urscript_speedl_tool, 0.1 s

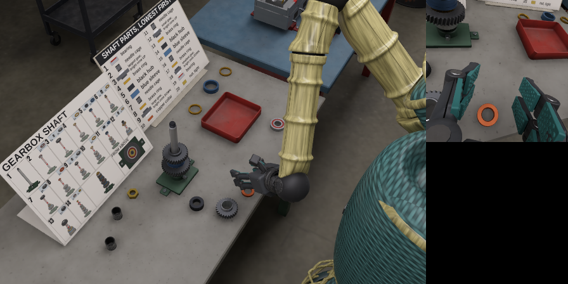R 99 1132 817, -44 64 63, 82 0 57, 59. Base. Camera 1223, 0 77 64, 100 0 0

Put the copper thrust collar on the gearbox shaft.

speedl(in_tool([-0.020, 0.018, -0.007, -0.07, 0.01, 0.08]), a=5)
rq_move(122)
set_base([0.000, 0.000, 0.00])
